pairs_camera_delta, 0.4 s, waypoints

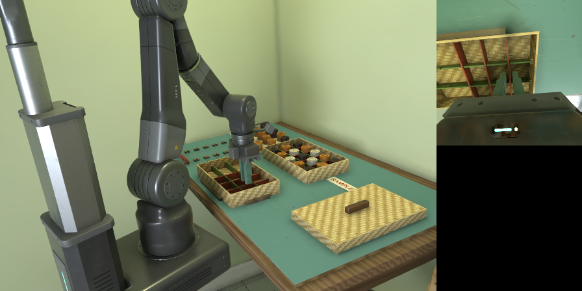R 86 101 1147, 10 94 34, 41 27 -87, 14. Base. Camera 554, -10 -93 -34

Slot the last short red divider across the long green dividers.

position x=-30 y=-61 z=+15 rotation rx=-0.8 ry=-7.6 rz=-2.9 | base forward=+0 left=+0 turn_left=+0.0
